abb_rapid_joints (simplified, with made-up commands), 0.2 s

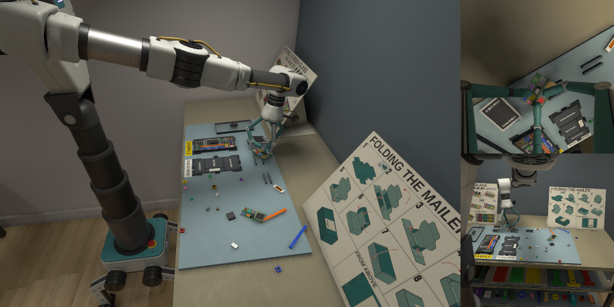R joints 70 -2 -93 19 -97 84 -9, 621 -32 15, -20 -12 -97, -83 -51 24, 22, tips 0 -17 166, 15 9 167, -15 9 167. Torso joints 523. Base. Camera 430 -807 633, 6 79 -61, 99 -11 -4
MoveAbsJ [70.4,-2.3,-93.2,19.0,-96.6,84.2,-8.8], v10, fine, tool0;
g_MoveTo 22.3;
Set_thumb [0.0,-17.5,166.4];
Set_index [15.1,9.0,166.6];
Set_middle [-15.1,9.1,166.6];
Set_torso [522.8];
Set_base [0.0,0.0,0.0];

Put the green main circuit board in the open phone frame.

MoveAbsJ [70.3,-2.5,-93.2,18.6,-96.6,84.1,-9.3], v10, fine, tool0;
g_MoveTo 24.6;
Set_thumb [0.0,-18.9,167.3];
Set_index [16.2,9.3,167.5];
Set_middle [-16.2,9.3,167.5];
Set_base [0.0,0.2,0.0];
